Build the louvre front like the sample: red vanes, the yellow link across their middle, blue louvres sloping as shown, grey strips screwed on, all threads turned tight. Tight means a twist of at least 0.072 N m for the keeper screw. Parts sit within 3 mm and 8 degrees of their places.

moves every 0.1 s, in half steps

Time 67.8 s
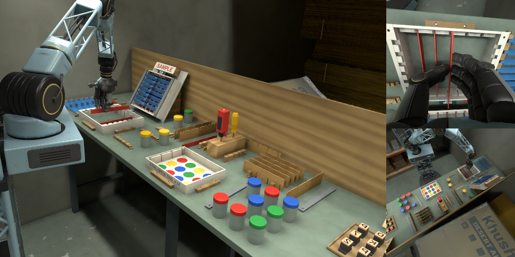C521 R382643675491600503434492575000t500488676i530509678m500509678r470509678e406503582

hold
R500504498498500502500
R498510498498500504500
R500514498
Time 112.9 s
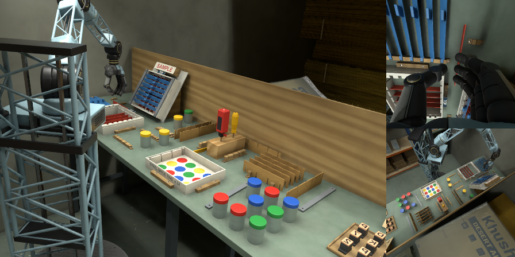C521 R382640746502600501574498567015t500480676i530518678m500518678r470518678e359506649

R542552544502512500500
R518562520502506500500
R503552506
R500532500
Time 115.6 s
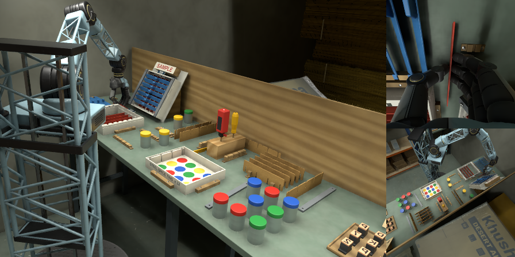C521 R386660751502600502576497564002t500486676i530512678m500511678r470509679e363522659

Rt500499500i500495500
Rt500501500i500500499m500499500r500498499
Rt500506498i500499499m500497499r500496498
Rt500512495i500497498m500495498r500494497
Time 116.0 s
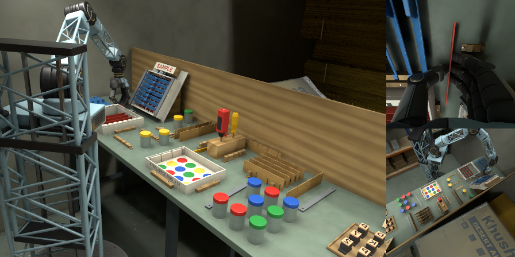C521 R386660751502600502576497564000t500485676i530511678m500509678r470507678e363522659

Rt500514494i500494498m500493497r500493497
hold
Ri500493497r500493497
hold
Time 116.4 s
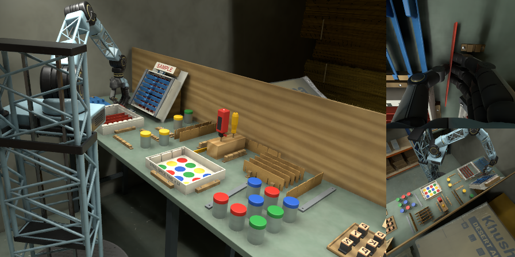C521 R386660751502600502576497564000t500487675i530511678m500509678r470507678e363522659

hold
R500484500i500494498
R500466500e491484491
R500440498
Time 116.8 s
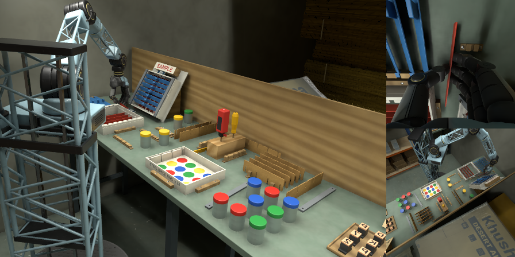C521 R386657751502600502576497564000t500487675i530511678m500509678r470507678e362520658

R500422496500498500500
R498406482500486500500
R493410463500470502500
R485442443500456502500
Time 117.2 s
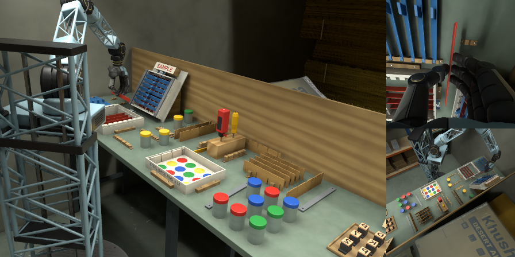C521 R385639747501600503569497572000t500487675i530511678m500509678r470507678e362507650

R481476429500446502500
R479496424498440502500
R481498423500440502500
R481500423500440502500
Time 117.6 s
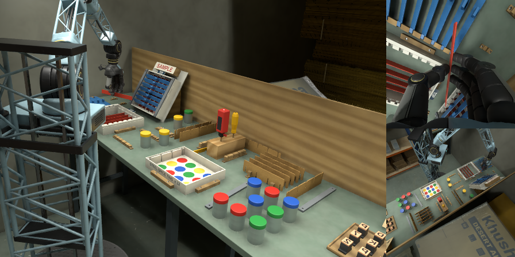C521 R380636731499600504533497594000t500487675i530511678m500509678r470507678e367494640

R481500423500440502500
R479500424500440504500
R479498424500440504500
R481498423502440502500
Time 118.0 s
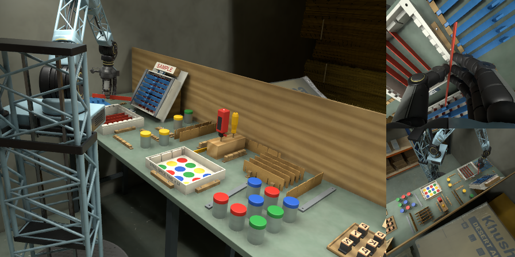C521 R376636715495600504489496599000t500487675i530511678m500509678r470507678e373484631

R481500425502440502500
R481500425502440504500
R481502427502442504500
R484514437500452502500
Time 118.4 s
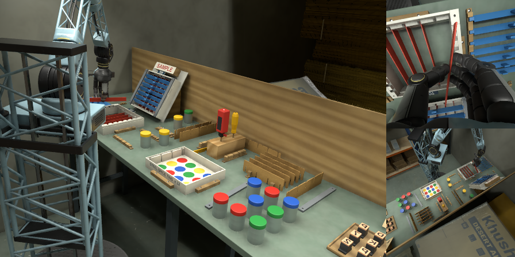C521 R372636699492600504448493585000t500487675i530511678m500509678r470507678e380477623

R488528455500466502500
R494536478500482502500
R499532492
R500520498
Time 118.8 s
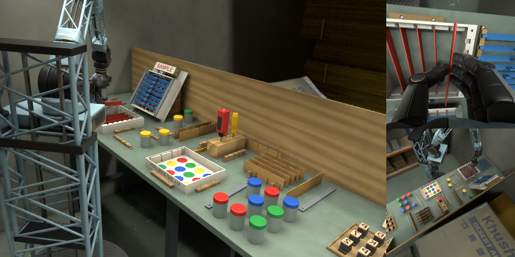C521 R370642693491600503434492575000t500487675i530511678m500509678r470507678e383479624

hold
hold
hold
hold
hold
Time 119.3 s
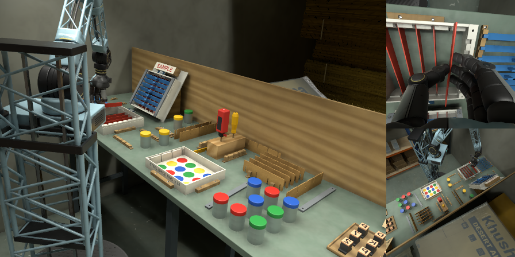C521 R370643693491600503435492575000t500487675i530511678m500509678r470507678e383479625

R502502502498494500500
R502504502498490502500
R502508502500492504500
R502508502500494504500
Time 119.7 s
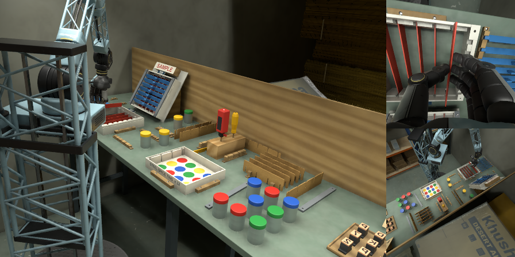C521 R370645693489599502431491572000t500487675i530511678m500509678r470507678e385480626

R502510502
R502510504
R502512502
R502512500
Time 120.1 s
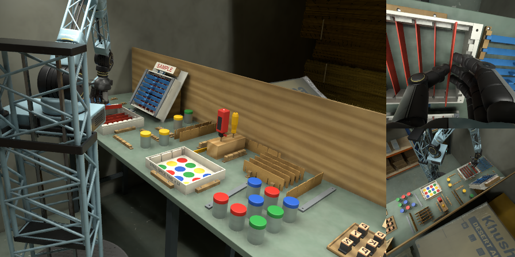C521 R371647693488599501430491571000t500487675i530511678m500509678r470507678e387482628

R500514500
R500516500502500498500
R498520498504500496500
R498524498505500493500
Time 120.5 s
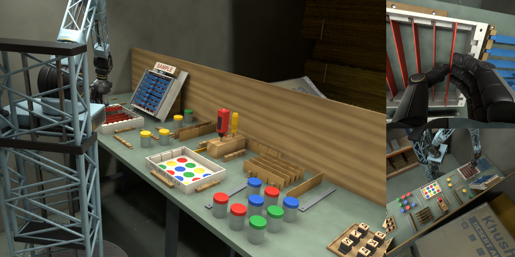C521 R371651693490599503430491571000t500487675i530511678m500509678r470507678e385483630

R498528498506500495500
R498526498
R500516498502500498500
hold
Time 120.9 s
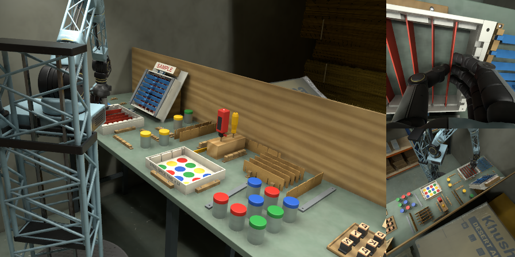C521 R370655693492600505430491571000t500487675i530511678m500509678r470507678e383486633

hold
R502500500i500493497r500494498
hold
hold
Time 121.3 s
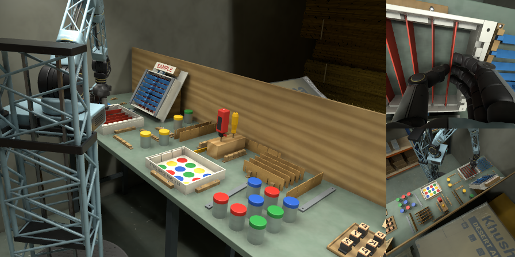C521 R371656693493600505430491571000t500487675i530511678m500509678r470507678e383486633

hold
R500500500
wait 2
Rt500510496i500495498m500495498r500495498
Rt500503498i500498499m500498499r500498499
Rt500499500i500501500m500501500r500501500
hold
Rt500499500i500501500m500501500r500501500
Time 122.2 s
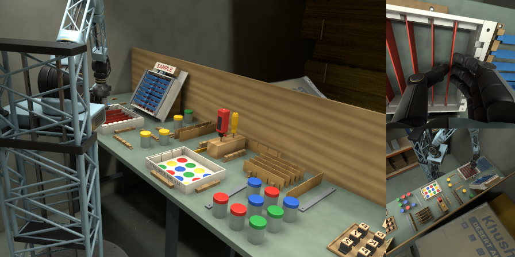C521 R371656693493600505430491571001t500486676i530512678m500510678r470508679e383486633

Ri500501500m500501500r500501500
Rt500497500i500503500m500503500r500503500
Rt500493500i500506500m500507500r500509500
Ri500506500m500507500r500512499
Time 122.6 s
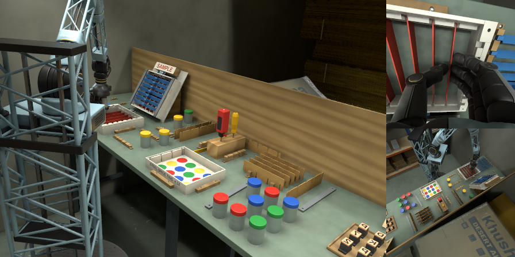C521 R371656693493600505430491571009t500482676i530516678m500513678r470511678e383486633

Rt500496500i500503500m500507500r500512499
Rt500499500i500501500r500512500
Rm500505500r500512502
Rm500505501r500513503
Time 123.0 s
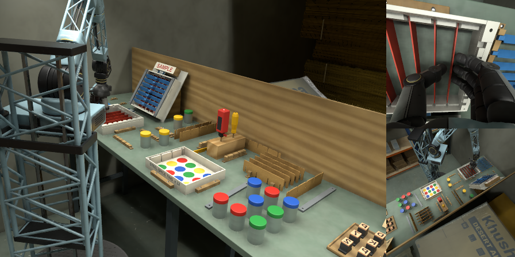C521 R371656692493600505430491571015t500479676i530518678m500517677r470514675e383485633

hold
Rr500513504
R495498507r500514504
R495496507m500504501r500514504
R495486507r500514504
R495470507r500514504e488484483
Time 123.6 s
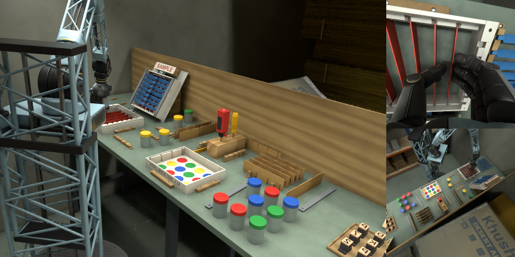C521 R371654693492600505431491571017t500479676i530518678m500519678r470517677e383485632

R496446504m500503501e489472467
R504430498m500499500r500504501e496462452
R528424481m500497500r500493499
R553434463r500490498
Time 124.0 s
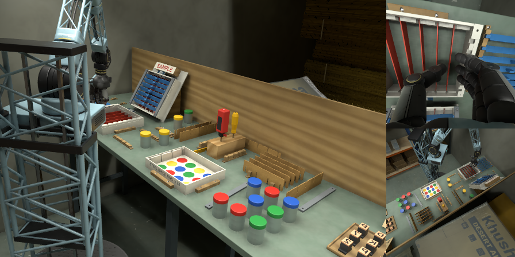C521 R373641692493600506430491571018t500479676i530518678m500520678r470527680e382477622

R573460447498502500500r500491498
R585486438
R589500436
R591502435500502498500
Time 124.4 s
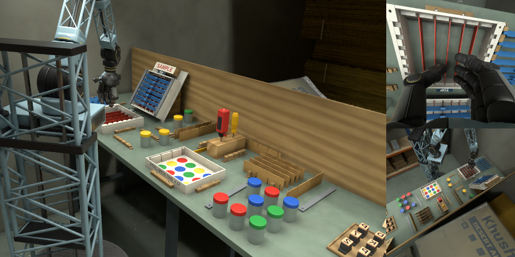C521 R390636679492600505431491571016t500479676i530518678m500518678r470519678e392470611

R591500435
R591500435498502500500
R592500435498502500500
R591500435
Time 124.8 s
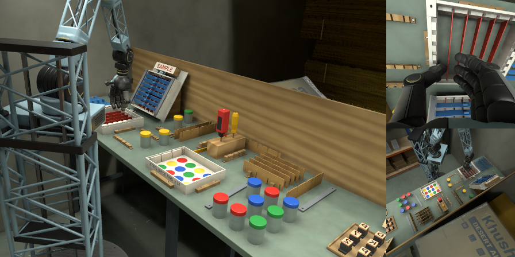C521 R409636666493600505432491572016t500479676i530518678m500518678r470519678e401468603

R589500436500502498500
R591500435500504498500
R591500437
R591500435
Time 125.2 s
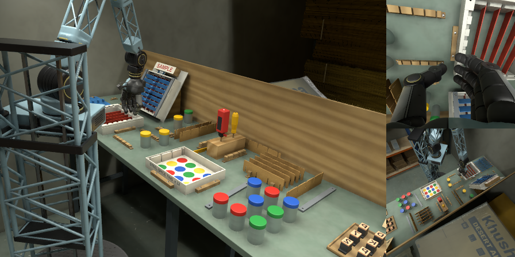C521 R428636652493600506433491574016t500479676i530518678m500518678r470519678e411466595

R591500435498502498500
R591500435
R591500435500502498500
R591500435500502498500
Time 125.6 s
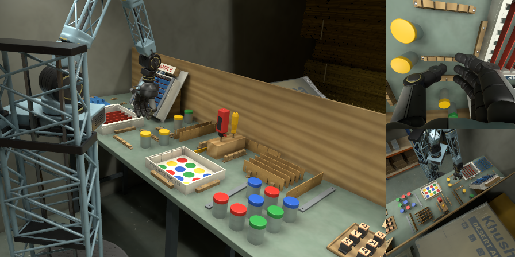C521 R447636638494600506434491574016t500479676i530518678m500518678r470519678e419466588

R591500435500504498500e534504475
R591500437e534504475
R589500436e536506473
R588500434498502500500
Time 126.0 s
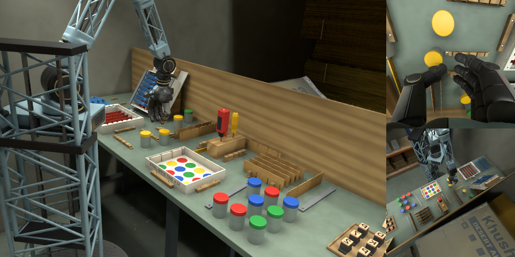C521 R467636624494600506435491575016t500479676i530518678m500518678r470519678e427467581

R591500435
R591500437500502498500
R591500435500504498500
R589500436
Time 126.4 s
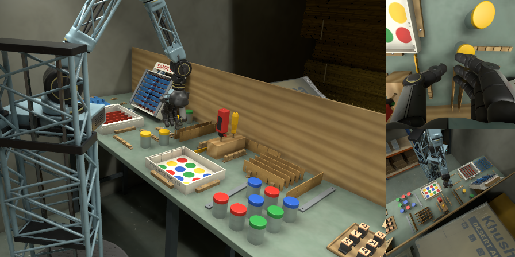C521 R486636611494600506436491577016t500479676i530518678m500518678r470519678e436469574

R589500436
R589504436500502498500
R581522440
R568544452500502498500
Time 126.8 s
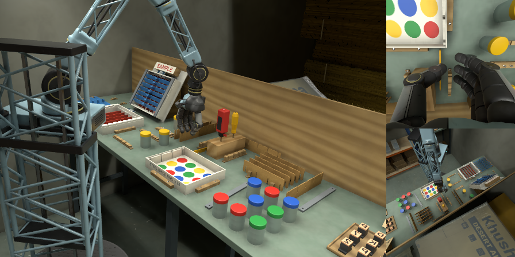C521 R504638597494600506437491577016t500479676i530518678m500518678r470519678e447474568

R540564472
R515570491
R500556500
R498538502
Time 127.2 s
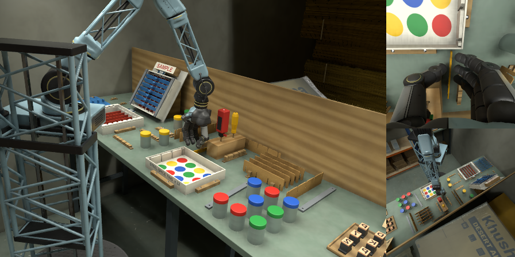C521 R510651593494600506438492578016t500479676i530518678m500518678r470519678e458482568

R498518502
hold
hold
hold
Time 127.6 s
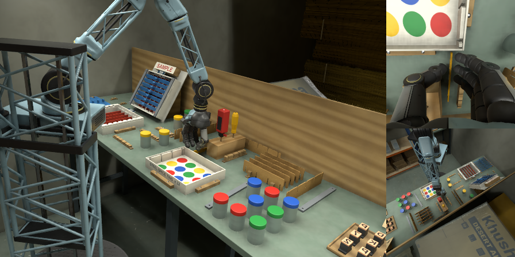C521 R510653594495600506438492578016t500479676i530518678m500518678r470519678e459483569

hold
R500508504500502500500
R501516510
R501524508
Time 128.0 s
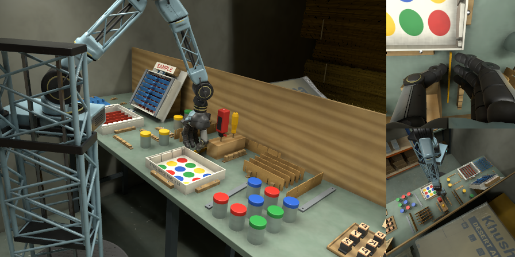C521 R510655595495600506438492578016t500479676i530518678m500518678r470519678e461485570

R500528504
R500526500
R500520500
R500512500
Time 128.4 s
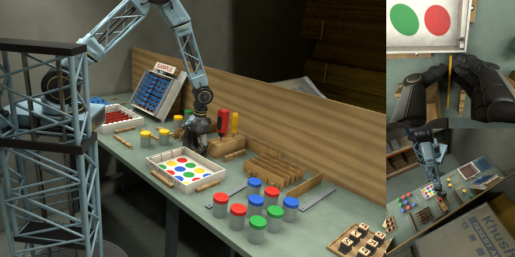C521 R510660595495600506438492578015t500480676i530518678m500518678r470519678e464488571

hold
hold
Rt500503501i500497501m500496500r500496500
Rt500504501i500496501m500494500r500494500
Rt500504500i500495500
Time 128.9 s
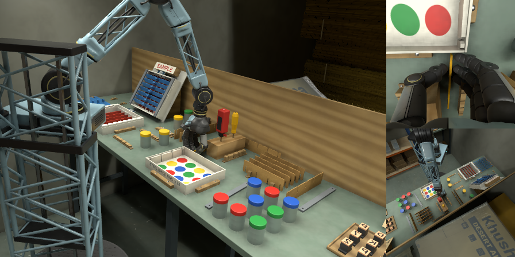C521 R510660595495600506438493578011t500481676i530516679m500515678r470516678e464488571

Rt500505500i500493500m500494500r500494500
Rt500506500i500494500m500494500r500494500
Ri500494500m500494500r500494500
Rt500502499i500498499m500498499r500499499
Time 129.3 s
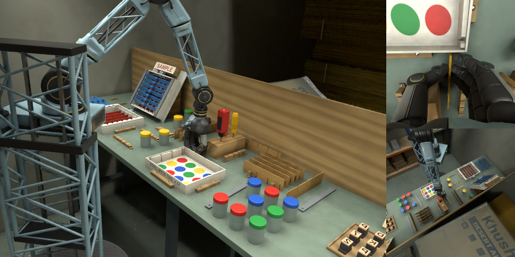C521 R510660595495600506438493578002t500485677i530510679m500510679r470510679e464488571

Rt500507497i500496498m500496498r500497498
Rt500512494i500494497m500494497r500495497
Rt500513494i500494497m500493497r500494497
Rt500514494i500493497m500492497r500493497
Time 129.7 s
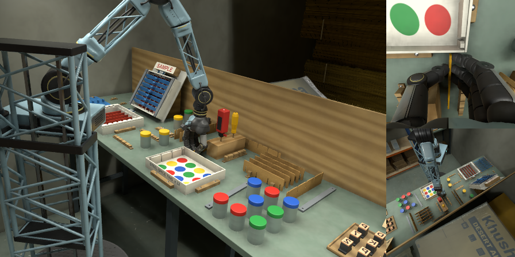C521 R510661595495600506438493578000t500486675i530509678m500509678r470510678e464488571

Rt500513495
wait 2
R498486500
R498468500
R500442500e459464496
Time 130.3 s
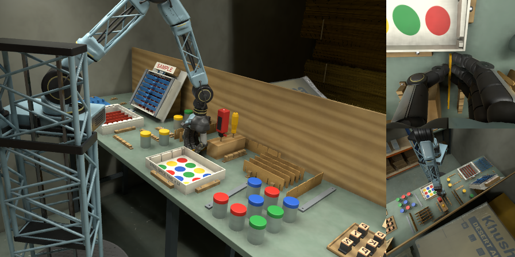C521 R510657595495600506438492578000t500486676i530509678m500509678r470510678e462486571

R496422500500502500500
R483408512500506500500
R464410525500512500500
R438440546500520500500
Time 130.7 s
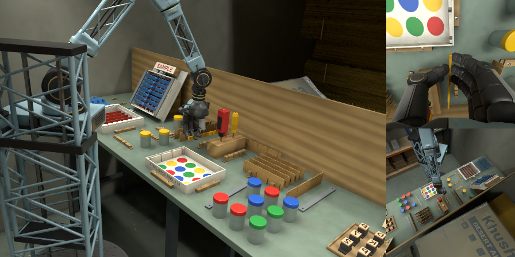C521 R506640597496600507442492581000t500486676i530509678m500509678r470510678e448475570

R419472562500526502500
R410492568500530502500
R408498569500530502500
R406500569500530502500
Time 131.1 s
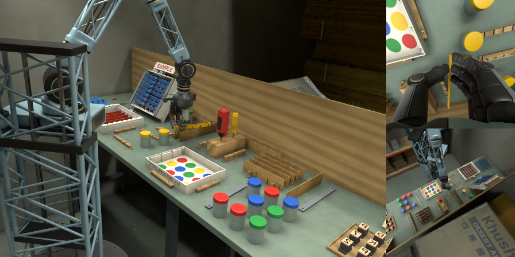C521 R488636611497600507460492591000t500486676i530509678m500509678r470510678e435469577

R408500569500530500500
R408500569500530500500
R408500567500528502500
R408500567500528502500e460492524
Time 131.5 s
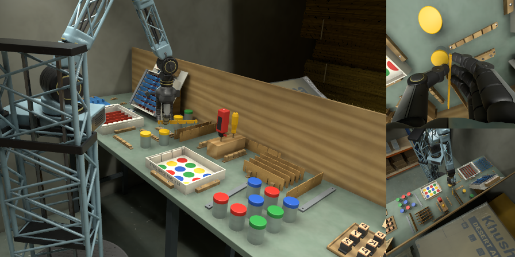C521 R469636626499600508481492598000t500486676i530509678m500509678r470510678e423466586

R408500569500530502500e467492517
R408500567500530500500e469494517
R408500569500530500500e470496519
R410500566502530502500e472498521
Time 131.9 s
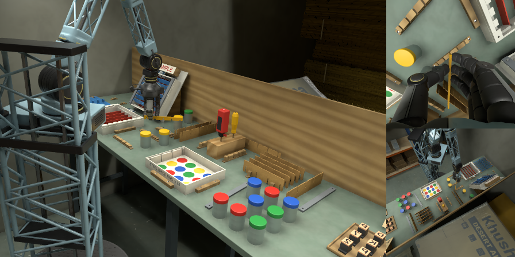C521 R449636640501600507503493600000t500486676i530509678m500509678r470510678e416465590

R411500564502530502500e472500523
R413500564500530502500e472502525
R412500566500528500500e472504527
R410498566500528500500e474506528
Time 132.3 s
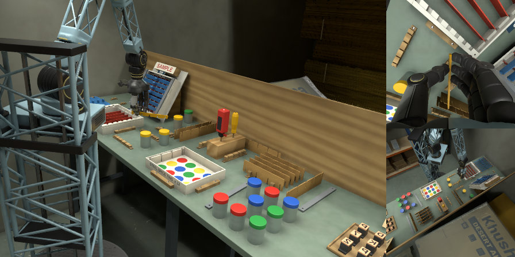C521 R430636654502600507524493597000t500486676i530509678m500509678r470510678e409466596

R410498566502530502500e475508532
R410500568502532502500e477510534
R408500569500532500500e479514536
R412500566500530500500e469514539
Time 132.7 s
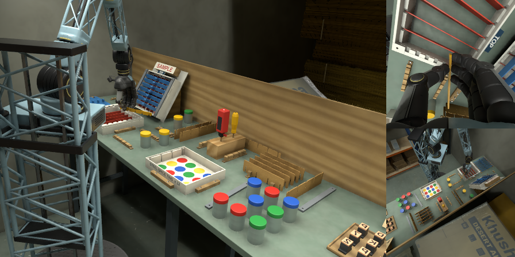C521 R411636669503600506545493589000t500486676i530509678m500509678r470510678e403468604

R415500562502528502500e455514540
R413500562502528502500e448514543
R411500564500530500500e444516543
R410506566500530500500
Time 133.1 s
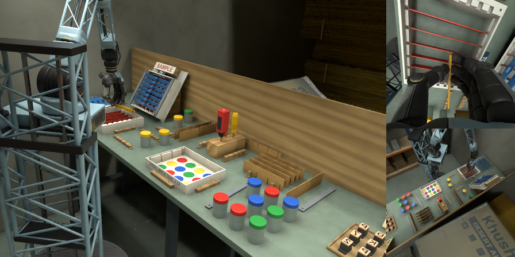C521 R392636682505600506563493577000t500486676i530509678m500509678r470510678e393471613

R413518564502528500500
R434538548502520500500
R466560525502510502500m500491496r500494498
R491564509500504502500
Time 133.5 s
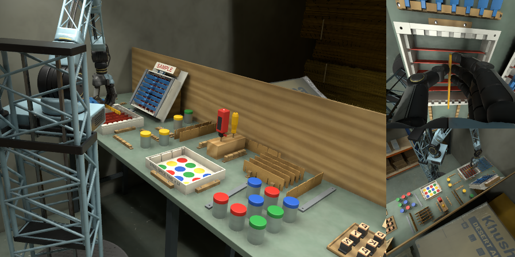C521 R378644692506600505574493567000t500486676i530509678m500509678r470510678e383479625

R500548500
R500526498
R502510498
hold
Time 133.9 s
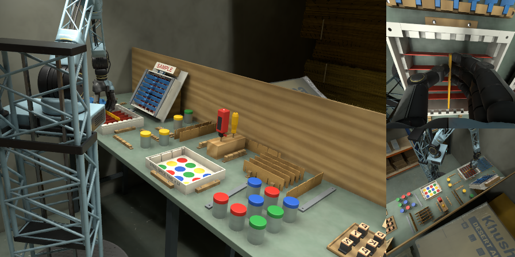C521 R378651692505600505575493566000t500486676i530509678m500509678r470510678e382483629

hold
hold
R498502502502502498500
R498504504502504496500
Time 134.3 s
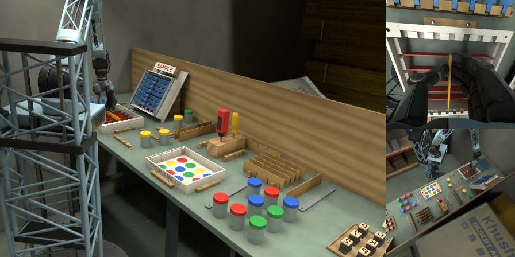C521 R378651693506600506575492566000t500486676i530509678m500509678r470510678e381483630

R498508502
R500510502
R502512500
R500512500
